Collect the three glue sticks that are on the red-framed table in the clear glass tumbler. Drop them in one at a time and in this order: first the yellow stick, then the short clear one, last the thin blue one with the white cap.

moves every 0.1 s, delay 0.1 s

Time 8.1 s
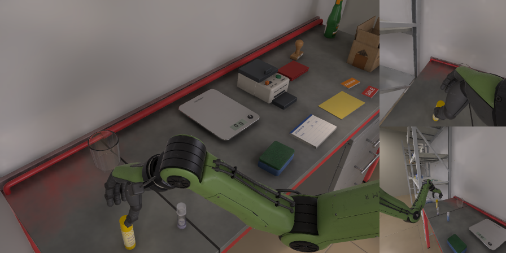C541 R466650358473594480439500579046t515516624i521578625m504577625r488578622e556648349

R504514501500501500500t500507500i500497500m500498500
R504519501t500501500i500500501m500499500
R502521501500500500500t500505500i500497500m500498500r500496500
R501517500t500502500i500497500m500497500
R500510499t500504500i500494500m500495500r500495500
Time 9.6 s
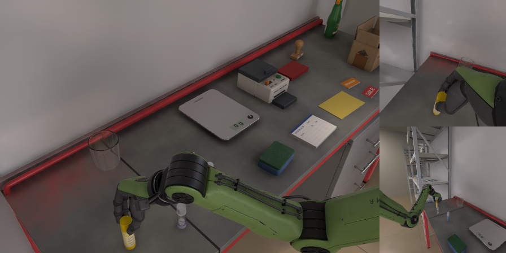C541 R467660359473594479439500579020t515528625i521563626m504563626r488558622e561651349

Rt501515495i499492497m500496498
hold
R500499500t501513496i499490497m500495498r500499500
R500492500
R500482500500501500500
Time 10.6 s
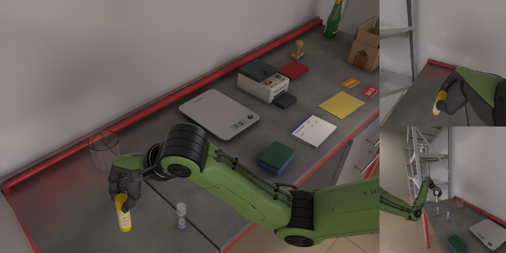C541 R466639361471594480444500583018t515530624i521563625m504563625r488557622e551643352

R486471533501507500500
R482483541501508499500
R481492545501508498500
R480498546500507498500
R480500546500506498500
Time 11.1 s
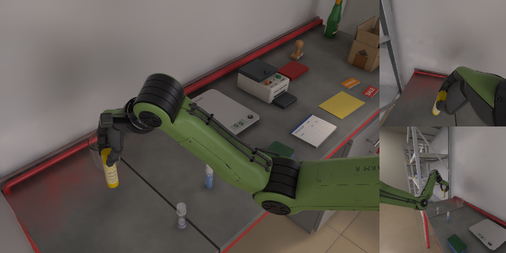C541 R456631383471595485455501590018t515530624i521563625m504563625r488557622e542628360

R482500545500504498500
R483500543500503499500
R484500539500502500500
R485500536
R486501534501500502500
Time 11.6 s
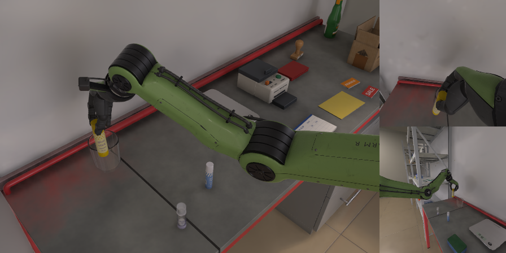C541 R447630406473595485460503592018t515530624i521563625m504563625r488557622e535611365

R488502532501500504500
R490504526501500504500
R493507519501499503500
R496509512501499502500t500513496
R497509506
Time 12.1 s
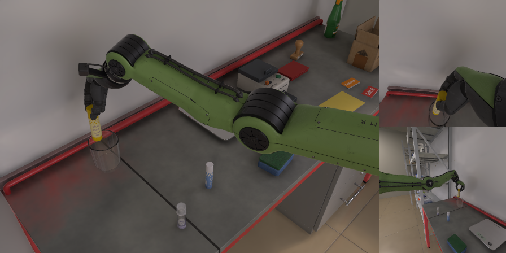C541 R442633418469594486459500591018t515530624i521563625m504563625r488557622e533598368

R498505502501500501500
hold
R500500500
hold
R500501500
R500507500
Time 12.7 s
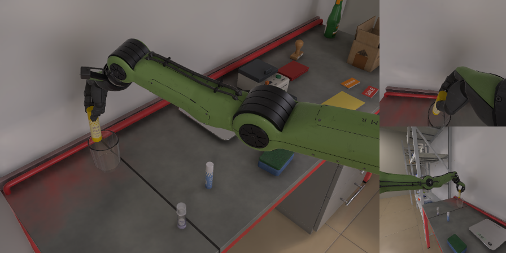C541 R442635419468594486459499591018t515530624i521563625m504563625r488557622e533598368

R500515499501500501500
R500524499502500501500
R500529499502500502500
R500529499502500502500
R500525499502499501500
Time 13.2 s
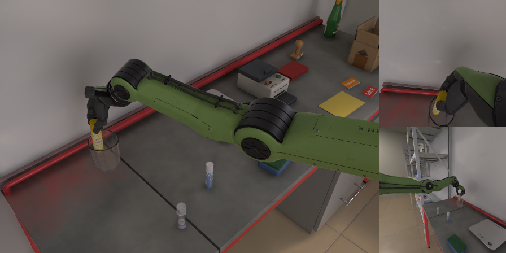C541 R442647419466593489459496591018t515530624i521563625m504563625r488557622e534606367

R500517499
R500509499t500510498i500493498m501496499
R500505499t500503499i500498499m500499499
R500503500501500501500t500499500i500501500m500501500r500501500
Rt500498500i500502500m500502500r500503500
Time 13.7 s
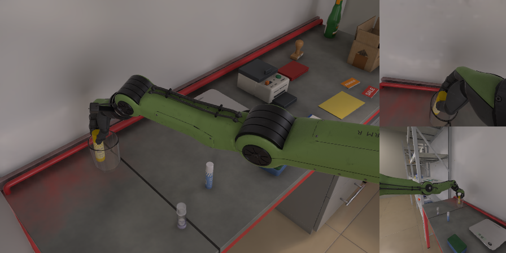C541 R442653419465593490458494590021t515528624i521564625m504564625r488558622e535608366

R500500500500500500500t500497500i500503500m500503500r500504500
Rt500496500i500504500m500504500r500505500
Rt500494500i500507500m500507500r500512500
Rr500512500
hold
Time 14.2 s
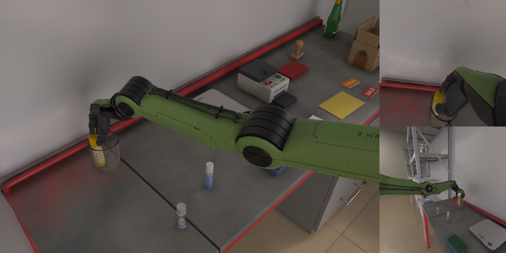C541 R441653419465593490458494590033t515523624i521571625m504571625r488569622e535608366

hold
hold
R500495499
R501490499501501501500t500496500i500504500m500504500r500503500
R503485498501502501500
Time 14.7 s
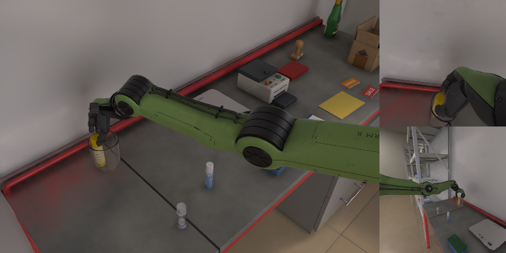C541 R442651418465593491458493591037t515521624i521573625m504573625r488574622e535609367

R506482496500502500500i500503500
R510482491500503499500
R516486486499504498500
R521492482499504497500
R524497479499503496500
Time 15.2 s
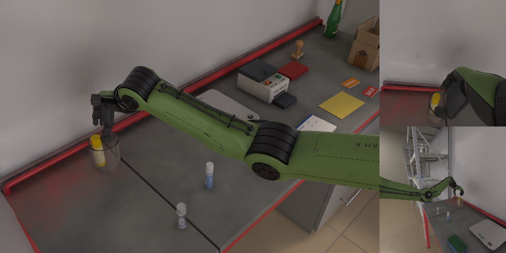C541 R449643412466594493464495593043t514518624i521576625m504576625r488576622e541620368

R527500476499503496500
R529500474499503497500
R531500473500503498500
R532501472500503499500
R534501470
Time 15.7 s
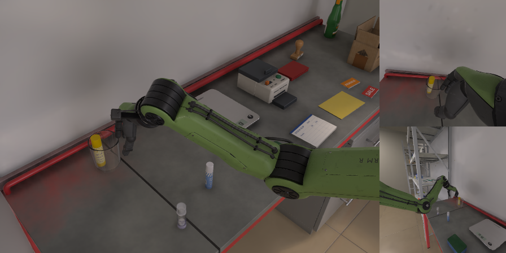C541 R466643399469595494469496595043t514518624i521576625m504576625r488576622e553634368

R535500468500501498500
R536500468500500498500
R536501467501498499500
R536502467501497500500
R535505469500497499500
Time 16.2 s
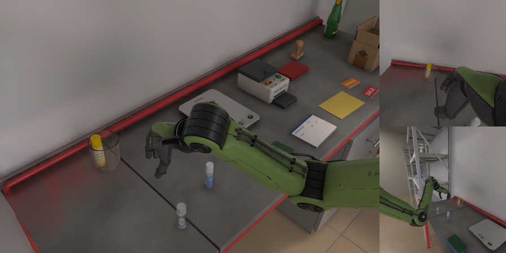C541 R486643381470595496468494595043t514518624i521576625m504576625r488576622e567644368

R528511474499497498500
R520517480498498497500
R512519488497500497500
R506517494498500497500
R502510497499500498500
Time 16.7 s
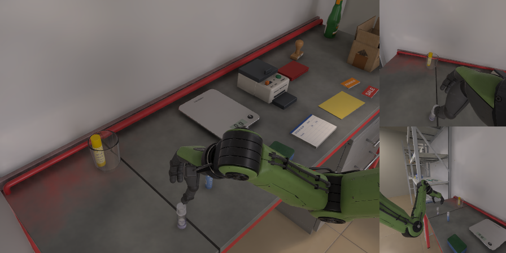C541 R496651372474596492466498594043t514518624i521576625m504576625r488576622e576650366

hold
hold
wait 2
R500506500500500500500t501504500i500496500m500496500r500497500
R499512500500499500500i500498500m500499500
R500519500500498500500i500497500m500497500r500497500
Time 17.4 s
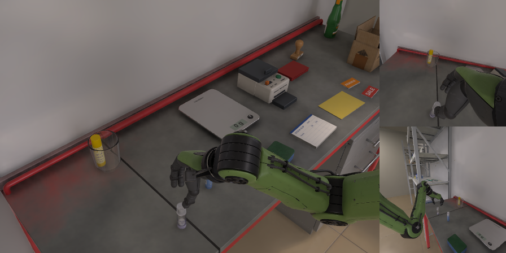C541 R496654372474596491465499594040t515520624i521574625m504574625r488575622e577651365

R500523500t500503500i500498500m500499500
R499523500499498500500t500508498i500495499m500497499
R499519499t500501500i500499500m500499500r500496500
R500513499t500504500i500497500m500498500
R500507500500499501500t500500501i500497500m500496500r500494500
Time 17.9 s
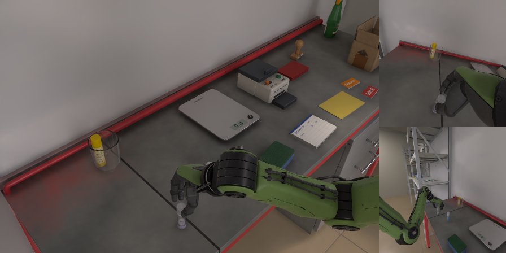C541 R496665372475596489462500593031t515526623i521570625m504572625r488571622e583654364

R500504500t500502500i500496500m500496500r500494500
R500503500t500502500i500496500m500496500r500494500
Rt500503500i500496500m500496500r500494500
Ri500496500m500496500r500494500
Rt500503500i500496500m500496500r500494500
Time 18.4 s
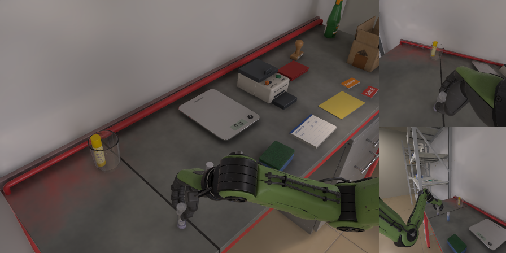C541 R496667372474596489462500592022t515528624i521564625m504566625r488562622e584654364

Rt500503500i500496500m500496500r500494500
Ri500496500m500496500r500494500
Rt500498500i500501500m500496500r500494500
Rm500495500
Rt500504499i500497499m501500500r500503499
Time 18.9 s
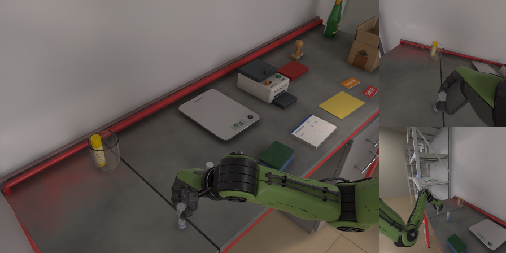C541 R496667372474596489462500592018t515528624i521562625m504561625r487552622e584654364

Rt500512498i500493499
Rt500511498i500494499m500501499r500504500
R500498500t500507499m500499499
R500491500501500500500t501507498i499494498m500496498
R500481500502500501500t502509498i499493498
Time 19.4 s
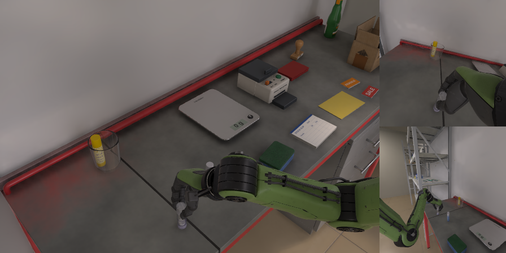C541 R496665372474596490462500592016t515531624i521561626m504562625r487556622e583654364

R500470499503500502500
R500462499503500502500t502511497i500493498r500499500
R497455502504500503500t501511497i500492498
R492451507505500504500
R484457517503503503500i499492497m500496499
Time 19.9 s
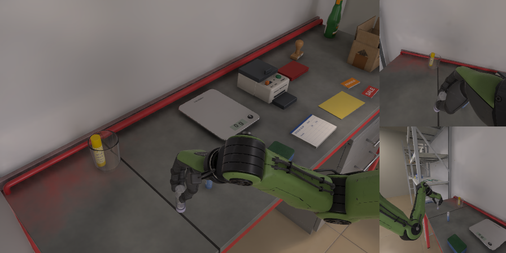C541 R495646373470595495462492592015t515531624i522561626m504561625r487555622e574648368

R475467526501505501500t501511497
R468480533499506499500t502512497i499492497
R465491537498506497500
R464497538497505496500t502514496i499491497
R466499536496503496500
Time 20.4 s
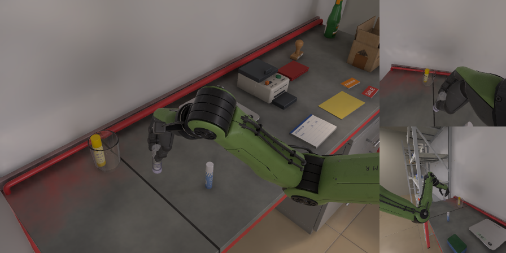C541 R479633389471596497470494595015t515531624i521561625m504561625r488555622e556635370

R468500534497501497500
R469501533498499498500
R471501532498498498500
R473501530498497499500
R474500528500496500500
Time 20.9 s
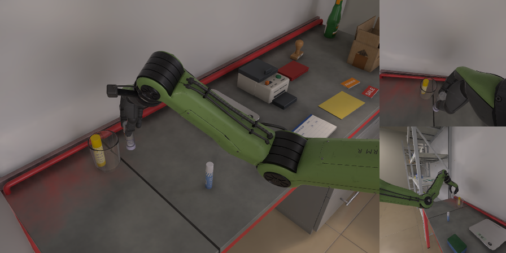C541 R462633407478597491470502595015t515531624i521561625m504561625r488555622e543620370

R476501526500495502500
R477501525501495503500
R479502523502495504500
R483505519503495505500
R487508514502496504500
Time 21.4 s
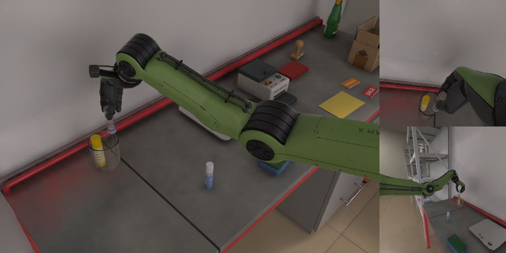C541 R450634421475596489461501592015t515531624i521561625m504561625r488555622e536603370

R492509509502497503500
R495508505
R498506502501499501500
hold
hold
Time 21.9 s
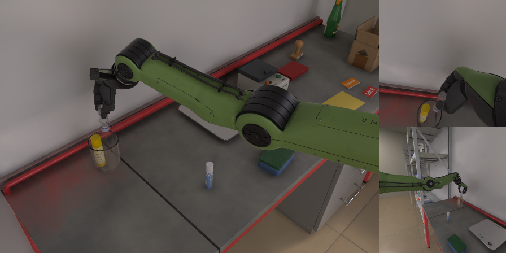C541 R446637424472596490457497590015t515531624i521561625m504561625r488555622e534600370

R500500500
hold
hold
R500507500
R500514500501500500500
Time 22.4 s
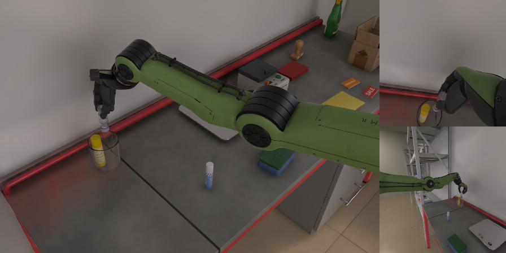C541 R446638425472596490457497590015t515531624i521561625m504561625r488555622e534600370

R500522499501500501500
R500526499502500501500
R501526500502500501500
R500521500
R500515500501500501500
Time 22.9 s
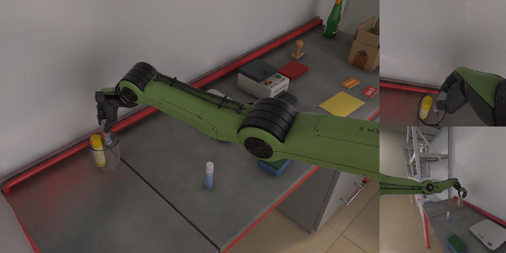C541 R446651425471595492457494590015t515531624i521561625m504561625r488555622e536606369

R500509499t501510497i500493498m500497499
R500504499t500504499i500498499m500499499
R500502500t500499500i500501500m500501500r500501500
Rt500498500i500502500m500502500r500503500
Rt500497500i500503500m500503500r500504500
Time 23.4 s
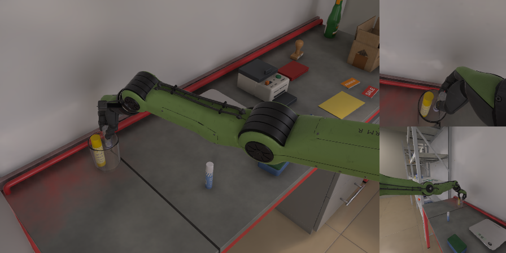C541 R446654424470595493457493590018t515529624i521562626m504562625r488556622e536607369

Rt500496500i500504500m500505500r500505500
Rt500494500i500508500m500508500r500509500
Rr500509500
Ri500504500r500510500
hold
